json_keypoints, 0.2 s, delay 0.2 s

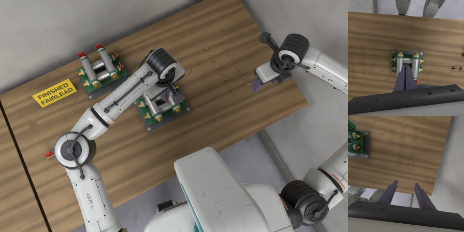R 419 -341 179, 0 0 -100, 15 -99 0, 60. L 488 -6 177, -1 1 -100, -36 93 1, 3. Base. Camera 187 57 1128, 23 -7 -97, -32 -95 -1
{"right": {"points": [419.3, -340.3, 299.3, 413.3, -301.0, 179.2, 425.6, -380.2, 179.4]}, "left": {"points": [489.2, -6.8, 297.3, 484.5, 4.8, 177.5, 492.5, -16.5, 177.2]}, "base": [0.0, 0.0, 0.000]}

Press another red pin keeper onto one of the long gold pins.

{"right": {"points": [419.3, -340.5, 299.1, 413.2, -301.0, 179.0, 425.5, -380.2, 179.1]}, "left": {"points": [491.5, -68.6, 270.6, 490.1, -58.6, 150.6, 493.4, -78.4, 150.6]}}
